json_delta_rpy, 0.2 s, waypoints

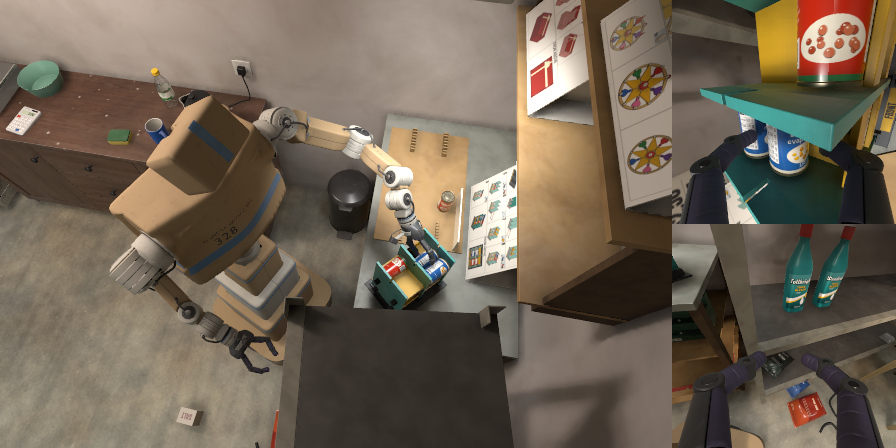R 334 -251 893, 85 11 -52, 17 -98 6, 40, tips 0 -29 146, 0 28 147. L 576 312 1016, 67 -21 -71, -68 22 -70, 60, tips 0 38 146, 0 -39 146. Base. Camera 632 -257 2306, -26 35 -90, 82 58 -1

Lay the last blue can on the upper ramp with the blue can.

{"right": {"position": {"x": 0.0, "y": -0.1, "z": 0.0}, "rotation": {"roll": 0.0, "pitch": -0.1, "yaw": 0.0}, "grip": 0.32, "thumb": {"thumb_x": 0.0, "thumb_y": 0.6, "thumb_z": 0.1}, "index": {"index_x": 0.0, "index_y": 0.6, "index_z": -0.5}}, "left": {"position": {"x": -1.1, "y": 0.1, "z": -2.0}, "rotation": {"roll": 0.0, "pitch": 0.1, "yaw": 0.0}, "grip": 0.54, "thumb": {"thumb_x": 0.0, "thumb_y": 8.0, "thumb_z": 0.0}, "index": {"index_x": 0.0, "index_y": -2.1, "index_z": 0.0}}, "base": {"forward": 0.1, "left": 0.1, "turn_left": 0.0}}
